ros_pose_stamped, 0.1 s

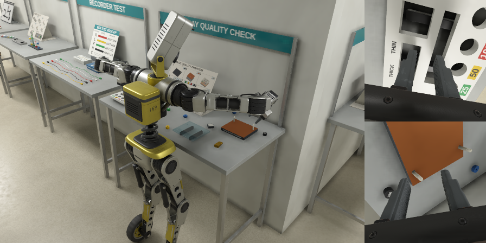R 498 -305 125, 17 49 -85, 0 87 50, 45. L 276 644 52, -1 0 -100, -100 0 1, 25. Base. Camera -901 -1117 984, 62 62 -49, 71 -71 0
right_pose: {position: {x: 0.4984, y: -0.3052, z: 0.1251}, orientation: {x: 0.020, y: 0.963, z: 0.258, w: 0.081}}
right_gripper: {position: 0.0447}
left_pose: {position: {x: 0.2762, y: 0.6442, z: 0.0523}, orientation: {x: 0.707, y: -0.707, z: -0.001, w: 0.004}}
left_gripper: {position: 0.0250}
base: {forward: 0.0000, left: 0.0000, turn_left: 0.000}

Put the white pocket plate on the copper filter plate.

right_pose: {position: {x: 0.4982, y: -0.3055, z: 0.1252}, orientation: {x: 0.020, y: 0.963, z: 0.258, w: 0.081}}
left_pose: {position: {x: 0.2762, y: 0.6442, z: 0.0383}, orientation: {x: 0.707, y: -0.707, z: -0.001, w: 0.002}}
